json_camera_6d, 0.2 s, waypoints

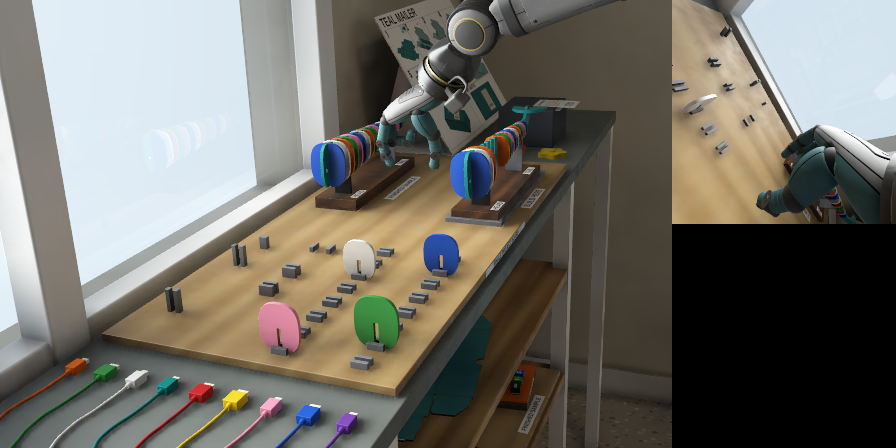R 102 -86 1177, 17 82 55, -90 -9 42, 33, tips 13 8 104, 13 71 105, 6 37 62. Base. Camera 457, -6 -94 -34
{"arm": {"position": [0.102, -0.086, 1.177], "rotation": [-0.391, 0.566, -0.726, -0.904, -0.087, 0.419], "gripper": 0.033, "thumb": [0.013, 0.008, 0.104], "index": [0.013, 0.071, 0.105], "middle": [0.006, 0.037, 0.062]}, "base": [0.000, 0.000, 0.000]}

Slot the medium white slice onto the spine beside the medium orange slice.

{"arm": {"position": [0.061, -0.045, 1.135], "rotation": [-0.399, 0.559, -0.727, -0.901, -0.094, 0.423], "gripper": 0.033, "thumb": [0.013, 0.008, 0.104], "index": [0.013, 0.071, 0.105], "middle": [0.006, 0.036, 0.062]}, "base": [0.000, 0.000, 0.000]}
